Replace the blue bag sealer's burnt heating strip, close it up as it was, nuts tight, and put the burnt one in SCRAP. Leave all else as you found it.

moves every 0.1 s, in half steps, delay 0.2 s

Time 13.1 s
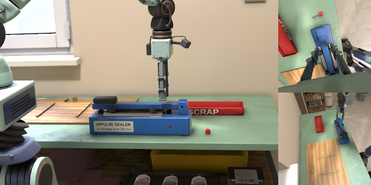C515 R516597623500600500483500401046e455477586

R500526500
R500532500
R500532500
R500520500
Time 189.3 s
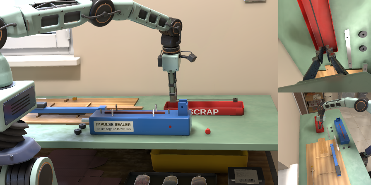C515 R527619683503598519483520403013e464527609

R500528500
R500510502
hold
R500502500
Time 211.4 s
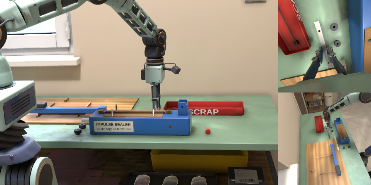C515 R510624662500600500483500401015e463507604

R469430453
R465436445
R462444441
R460448440
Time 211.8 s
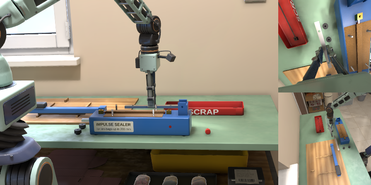C515 R504611653501600501483501401015e459490596

R458454438
R458464438
R465490449
R477512466
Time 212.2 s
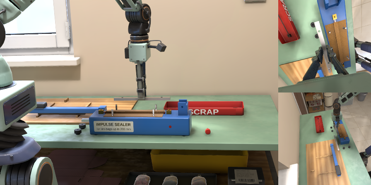C515 R495601640501600501483501401015e453475587

R490514485
hold
R500500498
hold
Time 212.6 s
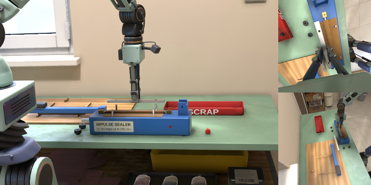C515 R492603635500600500483500401015e452473585

hold
R502504500
R502508500
R500514500
R500516500
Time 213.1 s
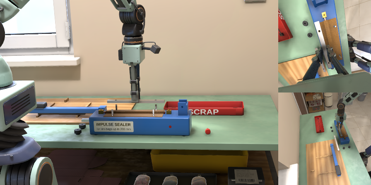C515 R492603635500600500483500402015e452474585

R500512500
R500506500
hold
hold
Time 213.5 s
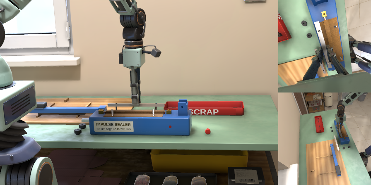C515 R492606635500600500483500401015e453475586

hold
R500512500
R500524500
R500522500
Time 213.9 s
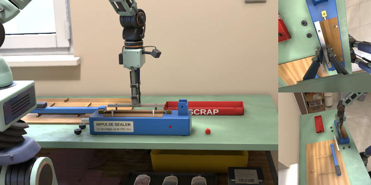C515 R492607635500600500483500401015e454475586

hold
R500500500
hold
hold
R500500500500500500510
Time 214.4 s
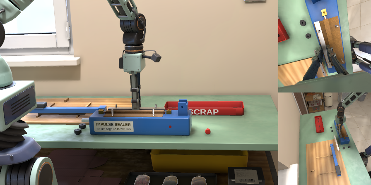C515 R492610635500600500483500401015e455477587

R500500500500500500505
hold
hold
R500498500
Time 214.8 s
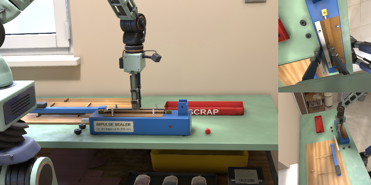C515 R492610635500600500483500401020e455477587

R500482500
R496460502
R481438514
R461430528500500500508
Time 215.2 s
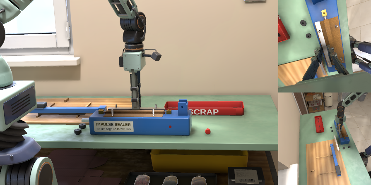C515 R492606635500600500483500401020e453475586

R438454544
R423490556
R421528558
R429550553
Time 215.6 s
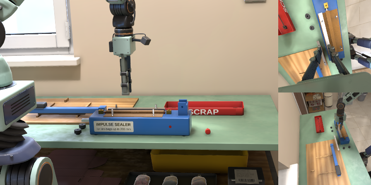C515 R480597644500600500483500402028e445469588

R442572542
R455586533
R474578519
R489562509
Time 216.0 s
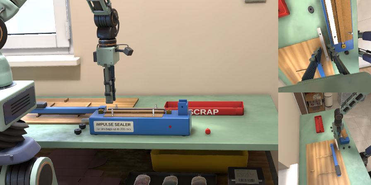C515 R467611654500600500483500401028e444476600

R498534502
hold
hold
hold
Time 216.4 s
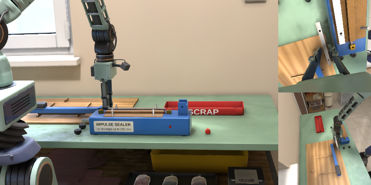C515 R465619655500600500483500401028e445481604

hold
hold
R500504500
R500510500
R500520500
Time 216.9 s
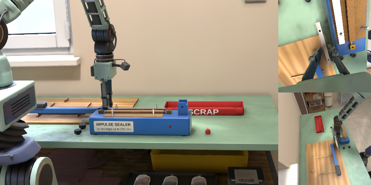C515 R465620655500600500483500401028e446481604

R500528500
R500522500
R500510500500500500481
hold
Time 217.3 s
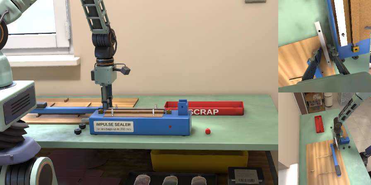C515 R465624655500600500483500401028e447484606

hold
hold
hold
hold
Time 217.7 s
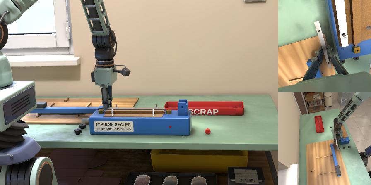C515 R466624655500600500483500401015e447484606

hold
R500488500
R500472498
R505444491
R512422483
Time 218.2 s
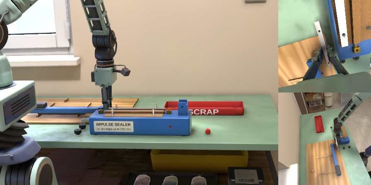C515 R466623655500600500483500401015e446482605

R525416467
R534426453
R542440440
R546452433
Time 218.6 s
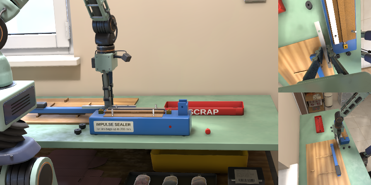C515 R469607649500600501483501401015e444471594

R551466429
R553480427
R553496425
R549508427
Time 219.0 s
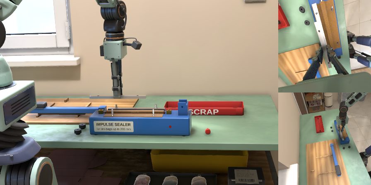C515 R479598635500600500483500401015e445466581

R539524444
R523532468
R511522487
hold
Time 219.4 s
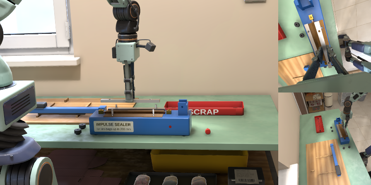C515 R489601621499600500483500402015e450467576

R500500500
hold
hold
hold
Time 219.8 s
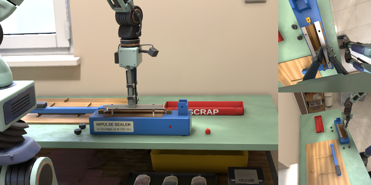C515 R489603620500600500483500401015e450468576

R500498500
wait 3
R502502500
R500508500
R500514500
R500518500
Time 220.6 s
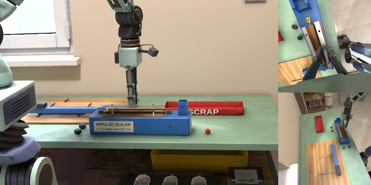C515 R490603620500600500483500401015e451468576

R500512500
R500506500
R500502500
hold
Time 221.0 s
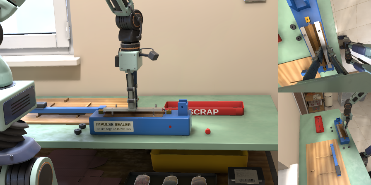C515 R490606620500600500483500401015e452470577

hold
hold
R500512500
R500524500
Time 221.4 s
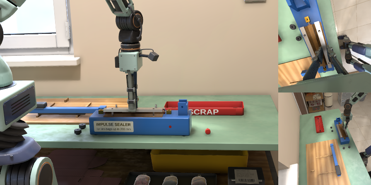C515 R490606620500600500483500401015e452470577

R502520500
R502508500
hold
hold
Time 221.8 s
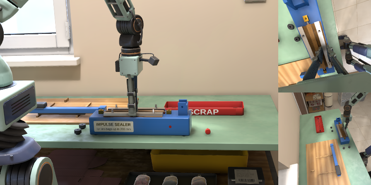C515 R490610620500600500483500401015e454472579

hold
R500500500500500500510
R500500500500500500505
hold
hold
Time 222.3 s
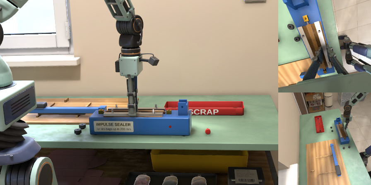C515 R490610620500600500483500401020e454472579

R500490500
R500472500
R487454507500518500500
R460442520500548500500
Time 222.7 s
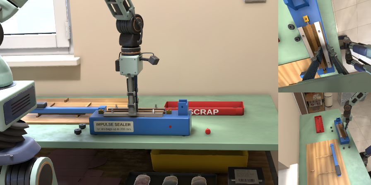C515 R490607620500600500483500401020e452470578

R435448532498568500515
R421464538498574500500
R414480543498578502500
R412490543498578502500
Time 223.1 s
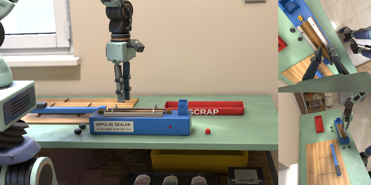C515 R478597626500600500442500418034e439462581

R412500543498578500500
R412512543498576500500
R416526540500576500500
R421540538500576500500
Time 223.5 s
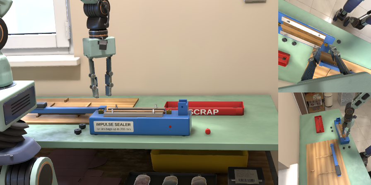C515 R458597636500600500407500463035e427459590

R435558532500576500500
R452576525500578502500
R475574512500560502500
R490554503500530500500
